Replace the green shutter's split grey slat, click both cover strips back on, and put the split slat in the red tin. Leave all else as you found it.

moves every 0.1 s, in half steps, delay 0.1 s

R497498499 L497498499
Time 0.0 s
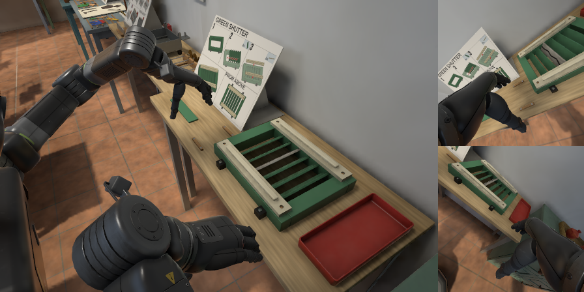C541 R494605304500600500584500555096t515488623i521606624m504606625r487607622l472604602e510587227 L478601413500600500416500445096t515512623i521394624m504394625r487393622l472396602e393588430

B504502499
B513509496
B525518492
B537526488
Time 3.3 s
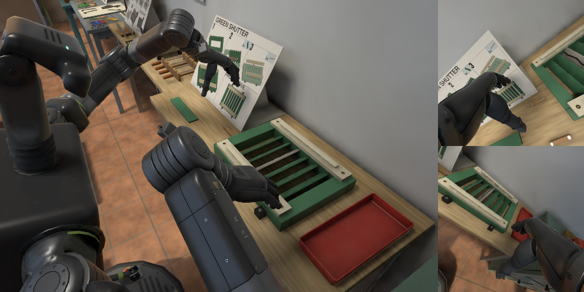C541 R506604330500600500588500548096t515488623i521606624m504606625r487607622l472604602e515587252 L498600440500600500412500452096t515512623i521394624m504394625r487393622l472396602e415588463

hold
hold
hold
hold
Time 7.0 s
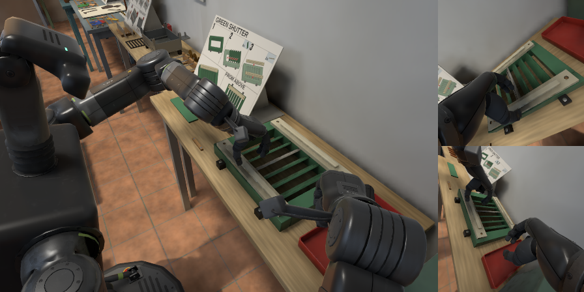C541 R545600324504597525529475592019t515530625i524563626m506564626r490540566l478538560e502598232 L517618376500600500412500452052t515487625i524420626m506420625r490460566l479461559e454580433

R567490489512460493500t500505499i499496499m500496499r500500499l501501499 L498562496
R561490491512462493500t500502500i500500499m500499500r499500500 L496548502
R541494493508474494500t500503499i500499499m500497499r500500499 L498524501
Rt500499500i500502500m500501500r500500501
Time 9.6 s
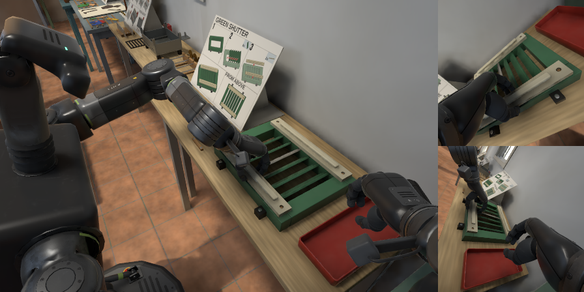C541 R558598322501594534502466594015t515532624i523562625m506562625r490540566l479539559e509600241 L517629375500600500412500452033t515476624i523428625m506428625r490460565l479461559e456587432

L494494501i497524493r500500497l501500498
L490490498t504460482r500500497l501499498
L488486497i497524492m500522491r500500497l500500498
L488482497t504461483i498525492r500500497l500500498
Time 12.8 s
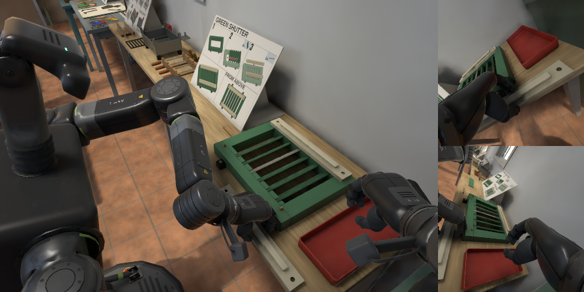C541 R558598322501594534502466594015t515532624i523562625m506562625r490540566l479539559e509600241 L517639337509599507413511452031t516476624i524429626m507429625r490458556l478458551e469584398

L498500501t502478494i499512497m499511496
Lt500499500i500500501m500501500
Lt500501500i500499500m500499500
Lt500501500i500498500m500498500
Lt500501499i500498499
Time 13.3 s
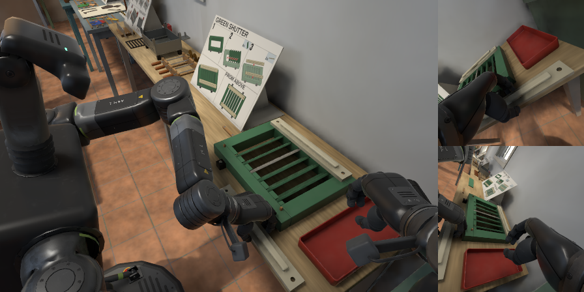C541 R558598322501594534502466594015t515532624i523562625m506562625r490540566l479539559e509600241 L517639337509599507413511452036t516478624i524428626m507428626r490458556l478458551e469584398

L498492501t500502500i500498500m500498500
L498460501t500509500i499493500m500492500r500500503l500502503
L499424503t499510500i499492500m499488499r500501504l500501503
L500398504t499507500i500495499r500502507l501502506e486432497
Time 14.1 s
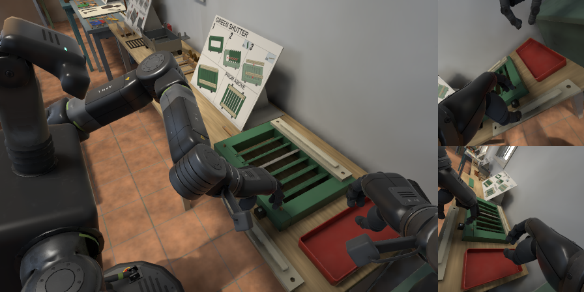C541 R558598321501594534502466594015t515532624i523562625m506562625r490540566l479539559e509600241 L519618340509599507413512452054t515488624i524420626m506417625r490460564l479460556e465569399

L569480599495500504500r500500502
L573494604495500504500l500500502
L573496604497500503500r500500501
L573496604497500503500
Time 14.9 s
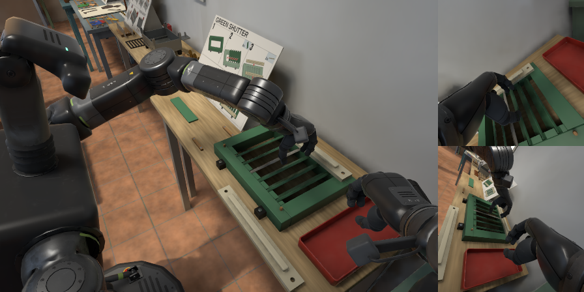C541 R558598322501594534502466594015t515532624i523562625m506562625r490540566l479539559e509600241 L546614378503600502412503452053t515487624i524420626m506419625r490460566l479461560e461573416

L571500600
L561516587498500501500
L550534570498500501500
L530554544e512532486
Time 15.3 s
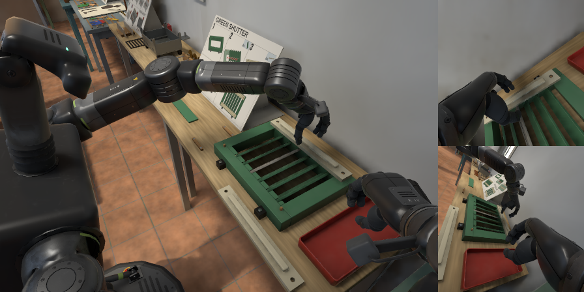C541 R558598322501594534502466594015t515532624i523562625m506562625r490540566l479539559e509600241 L559616396500600501412500452053t515487624i524420626m506419625r490460566l479461560e463578414

L510564518
L499558503
L497544499
L498522501
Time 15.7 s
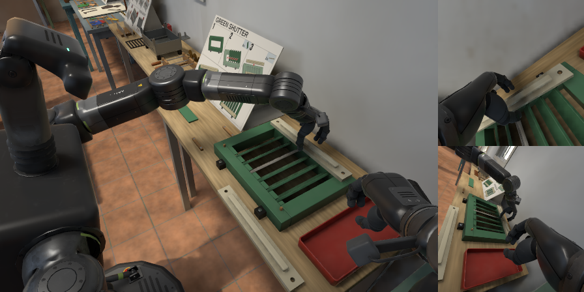C541 R559598322501594534502466594015t515532624i523562625m506562625r490540566l479539559e509600241 L562627400500600500412500452053t515487624i524420626m506419625r490460566l479461560e465584414

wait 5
L496496500
hold
hold
hold
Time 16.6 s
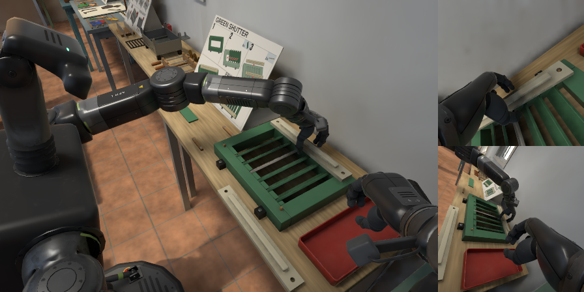C541 R558598322501594534502466594015t515532624i523562625m506562625r490540566l479539559e509600241 L562629400500600500412500452053t515487624i524420626m506419625r490460566l479461560e465585415

Lt500497500i500503499m500502500
Lt500495500i500505499m500505500
Lt500495500i500505500
Lt500496500i500504500m500505500
Lt500496500i500504500m500504500
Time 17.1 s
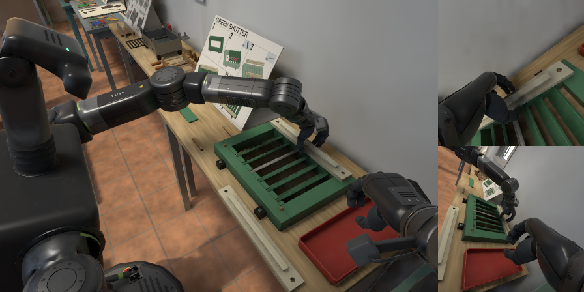C541 R558598322501594534502466594015t515532624i523562625m506562625r490540566l479539559e509600241 L562629400500600500412500452043t515483624i524425625m506424625r490460566l479461560e465585415

Lt500496500i500505500m500504500
Lt500496500m500504500
Lt500496500i500499500m500504500
Lt500499500i500501500m500501500
Lt501484496i499509498m500507497r500500498l500499498
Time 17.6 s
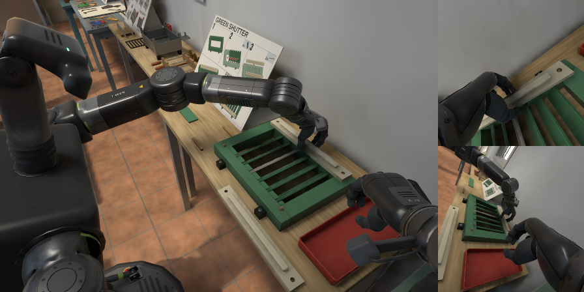C541 R559598322501594534502466594015t515532624i523562625m506562625r490540566l479539559e509600241 L562629400500600500412500452036t515479624i524427625m506428625r490460566l479461560e465585415

Lt503469490i498517496m499515495r500500497l500500497
Lt504459483i498522494m499520492
L496496500r500500497l501500497
L493492499t505459483i497522493m499521492r500500497
L488488497l501499498
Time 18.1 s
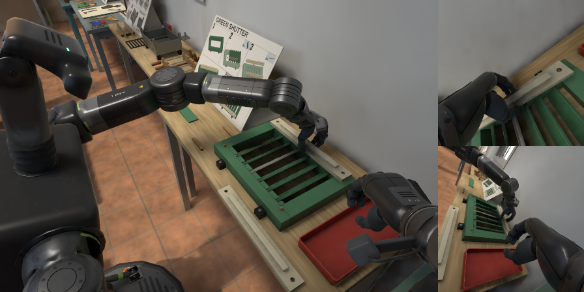C541 R558598322501594534502466594015t515532624i523562625m506562625r490540566l479539559e509600241 L562629400500600500412500452032t515476624i524430625m506429625r490460563l479461557e465585415

L488484497i497523493r500500497l500500498
L489480496
L490484498t505461483i498524492m500523490r500500497l500500498
L493482499
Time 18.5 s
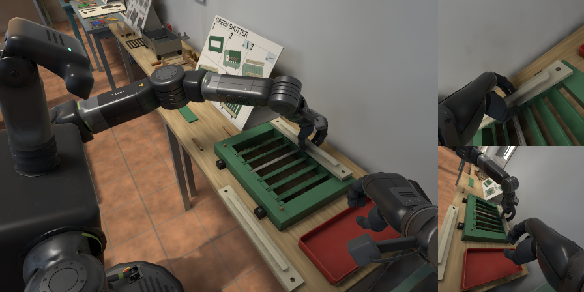C541 R559598322500594534502466594015t515532624i523562625m506562625r490540566l479539559e509600241 L561628399500600500412501452032t515475624i523428626m505428626r490460560l479461554e464584416

L500486504
L506488504r499499498l500499499
L506486504
L501484502
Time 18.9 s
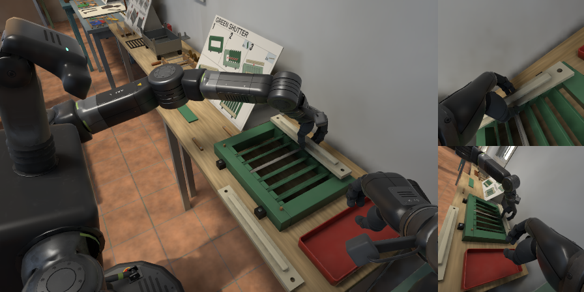C541 R558598322501594534502466594015t515532624i523562625m506562625r490540566l479539559e509600241 L561625399500600500412500452032t515476624i524429625m507429625r490460558l479460553e464583415

Lt505460482m499522491r500498499l500499499
L496492500
hold
hold
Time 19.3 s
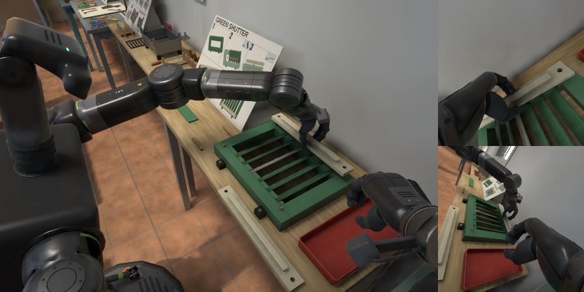C541 R558598322501594534502466594015t515532624i523562625m506562625r490540566l479539559e509600241 L562624400500600500412500452032t515476624i524429625m507429625r490458556l478459551e465583414

L459488485500498500500
L420480471e470474561
L388474463e457464577
L378476465501498502500
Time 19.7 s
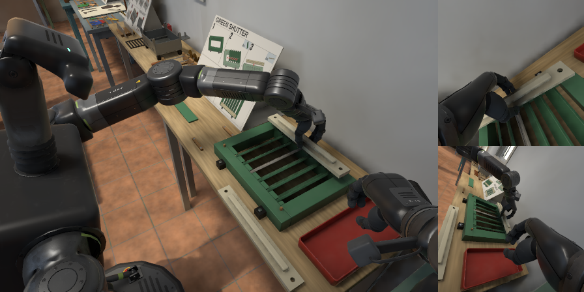C541 R559598322500594534502466594015t515532624i523562625m506562625r490540566l479539559e509600241 L556622397500600500413500451032t515476624i524430625m507429625r490458556l478459551e462581419

L373480474501498502500
L372484485502498499500
L371490503503500497500e442480568
L371494514503500497500
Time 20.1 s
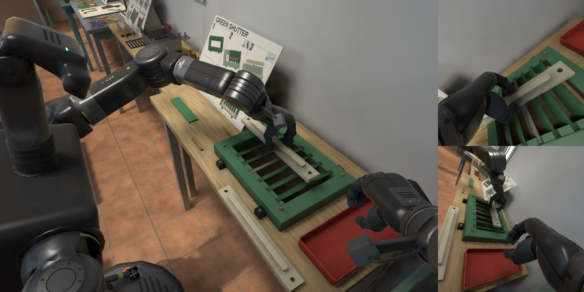C541 R559598321501594534502466594015t515532624i523562625m506562625r490540566l479539559e509600241 L534619391501600501413502450032t515476624i524430625m507429625r490458556l478459551e453576433

L372498527503500497500
R497498503 L374502532503500497500
R490506533500492500500 L374504537503500497500
R480516570500482500500 L374504537503500497500e419498559
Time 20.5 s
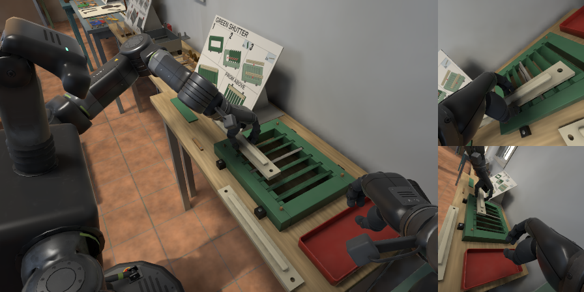C541 R558598322501594534502466594015t515532624i523562625m506562625r490540566l479539559e509600241 L511619395505600504413506451032t515476624i524430625m507429625r490458556l478459551e440574446

R472526601502474499500 L374506537502500495500e413498555
R471528610502474499500 L379510537502500495500
R470528608502474499500 L400530530503500497500
R470528608502474499500e534512579 L424550522504498498500t506460482i497522493m498522491
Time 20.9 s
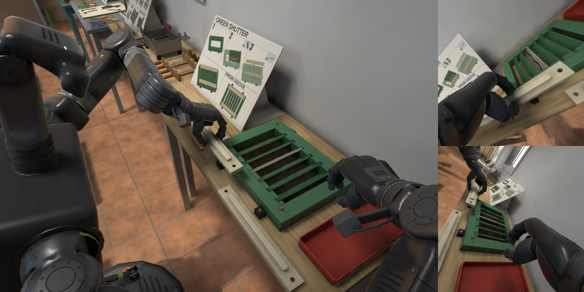C541 R554602337496594535489465593015t515532624i523562625m506562625r490540566l479539559e515603251 L488620402509599505414511451032t515476624i524430625m507429625r490458556l478459551e424574457

R470528608503474501500e531510582 L457570512
R472528608503474501500 L481576506
R472528608502474499500 L496568502
R470528608502474499500 L498550501
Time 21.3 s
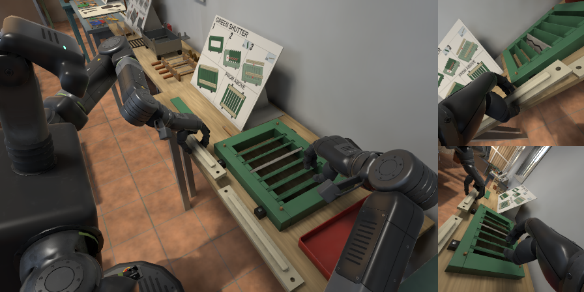C541 R549608357489593535474464589015t515532624i523562625m506562625r490540566l479539559e520605266 L478632405510599507414512450032t516476624i523429625m506430625r490458556l478459551e419580461

R472530601502476499500 L497526499
R470536593502478499500 L497510499
R473544575502484499500
R478552560502488499500e500518550
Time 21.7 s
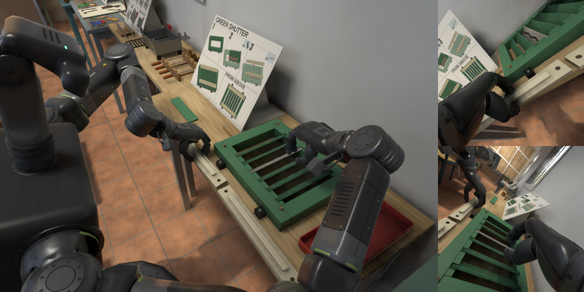C541 R544614377484593533460463584015t515532624i523562625m506562625r490540566l479539559e523608284 L478639405510599507414512450032t516476624i523429625m506430625r490458556l478459551e420585461

R483556542
R485556530
R488540518
hold
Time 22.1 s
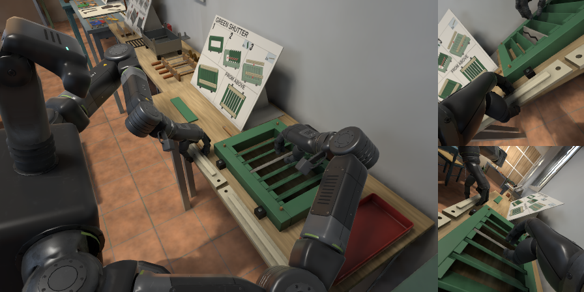C541 R540625386482593533455463581015t515532624i523562625m506562625r490540566l479539559e523612291 L478639405510599507414512450032t517476624i523430625m506430625r490458556l478459551e420585461

R497502499500500500500
hold
hold
Lt503459482m499520491
hold
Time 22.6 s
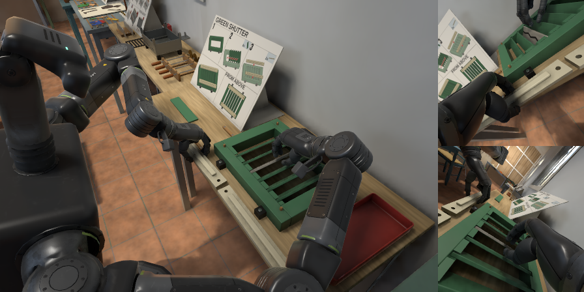C541 R540628387482593533455463581015t515532624i523562625m506562625r490540566l479539559e522613291 L478639405510599507414512450032t517476624i523430625m506430625r490458556l478459551e420585461

L499498498
hold
L501498497
L499498498
hold
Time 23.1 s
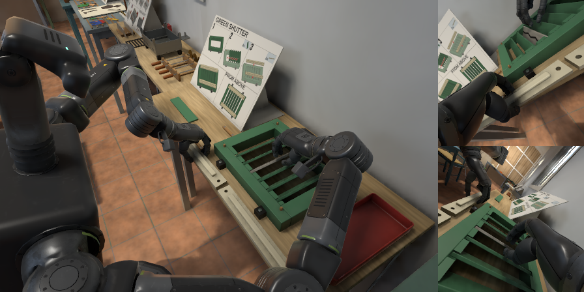C541 R540628387482593533455463581015t515532624i523562625m506562625r490540566l479539559e522613291 L479639405510599507414512450032t516476624i523430625m506430625r490458556l478459551e420585461

hold
L499498498t501474492i499513497m499513496
L499500498t500495499i500502499m500502499
Lt500501500i500499500m500499500
Lt500501500i500499500m500499500
R499498498 Lt500501500i500498500m500498500
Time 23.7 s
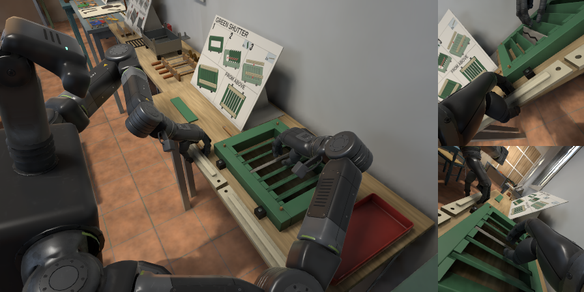C541 R540628387482593533455463581015t515532624i523562625m506562625r490540566l479539559e522613291 L479639405510599507414512450035t516478624i523428625m506429625r490458556l478459551e420585461

L497494499t500502500i500498500m500498500e496490502
L497462499t500508500i500493500m500493500r500501502l500501501
L497426499t499509500i500492500m500492500r500501504l501503503
L498400501t499506500i500494500m500494500r500503505l501502505
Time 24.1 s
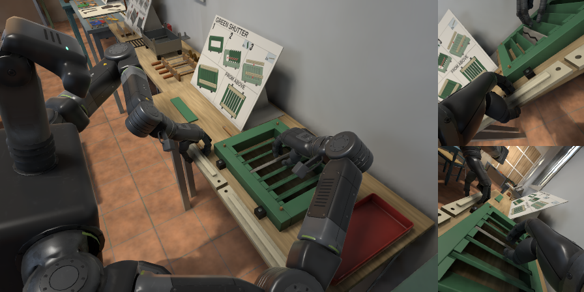C541 R540628387482593533455463581015t515532624i523562625m506562625r490540566l479539559e522613291 L478638405509599507414512450041t516481624i523425625m506425625r490458556l478459551e420584461

L496400506t499501500i500499500m500499500r500501506l500501503e471448499
L492414532498500501500l500500502e444466511
L483434562r500499503l500500502e413488524
L475468589497502503500r500500502
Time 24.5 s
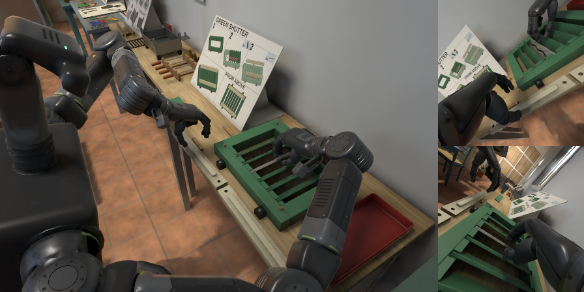C541 R540627387482593533455463581015t515532624i523562625m506562625r490540566l479539559e522613291 L478620406510599507414512450052t515487624i523420625m506420625r490460563l478461556e414574461

L472492603498502505500r500500502
L471506610498502505500l501500502
L471510610497500503500r500500501
L469510611497500503500
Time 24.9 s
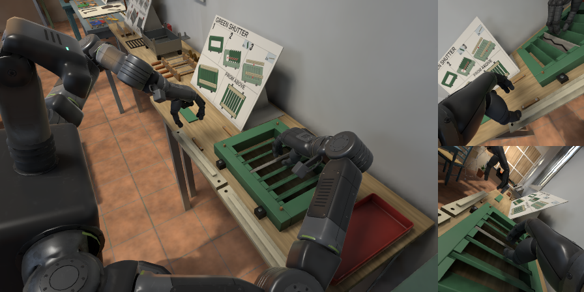C541 R540628387482593533455463581015t515532624i523562625m506562625r490540566l479539559e522614291 L473617425507600505413508451051t515486624i523420625m506421625r490460565l478461558e393580466

L471510610497500503500l500500501
L471508610498500505500e414526493
L471510610498500505500
L471508610498500505500
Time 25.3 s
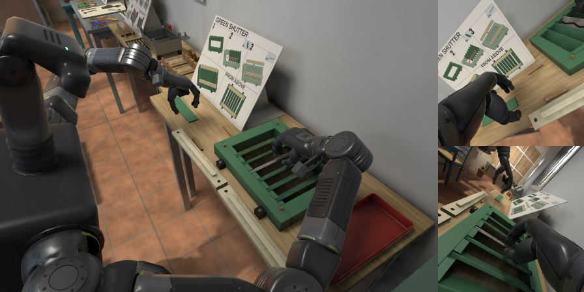C541 R540628387482593533455463581015t515532624i523562625m506562625r490540566l479539559e522613291 L468619445504600502413505451051t515486624i523420625m506421625r490460566l479461559e374588466

L470510608
L472508608497500503500
L474508601497500503500
R498496496 L480504570
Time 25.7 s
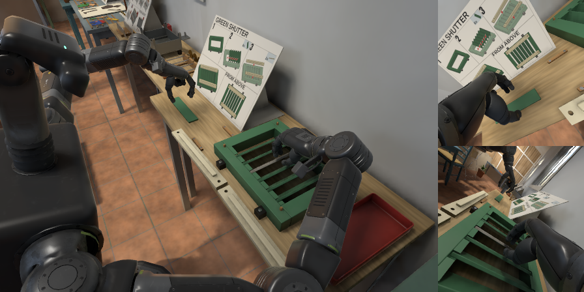C541 R540628387482593533455463581015t515532624i523562625m506562625r490540566l479539559e522613291 L462621466501600501413501451051t515486624i523420625m506421625r490460566l479461559e364592464

L491500530
hold
hold
hold
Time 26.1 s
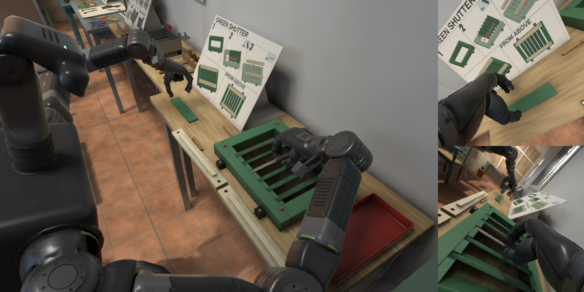C541 R539627387482593533455463581015t515532624i523562625m506562625r490540566l479539559e522613291 L460622476500600499413500451051t515486624i523420625m506421625r490460566l479461559e361593463

hold
hold
L500496496
hold
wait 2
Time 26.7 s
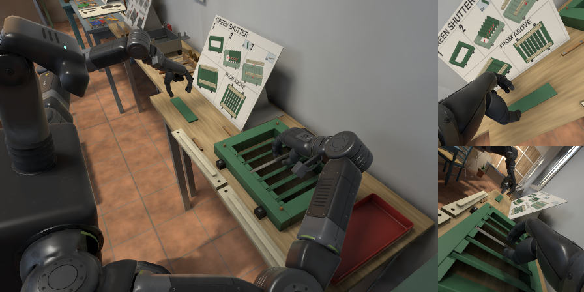C541 R539627387482593533455463581015t515532624i523562625m506562625r490540566l479539559e522613291 L460622475500600500413500451051t515486624i523420625m506421625r490460566l479461559e362593463

hold
Lt500502501i500496501m500505498
Lt500510501i497488501m499521488
Lt500519500i494480500m499533469
Lt500522498i494479498m500529460
Lt500517497i494487497m501515466
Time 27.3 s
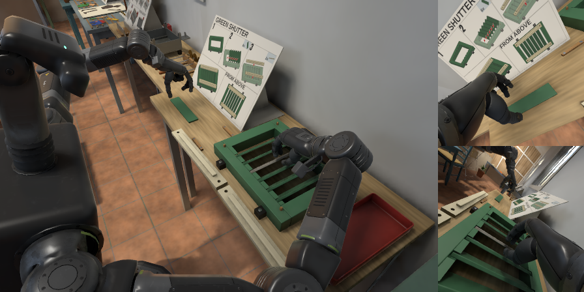C541 R539627387482593533455463581015t515532624i523562625m506562625r490540566l479539559e522613291 L460622475500600500413500451056t515496626i521408627m505442612r490460566l479461559e362593463

Li497495498m501501482
Lm501500491
Lt500501500m500500495
hold
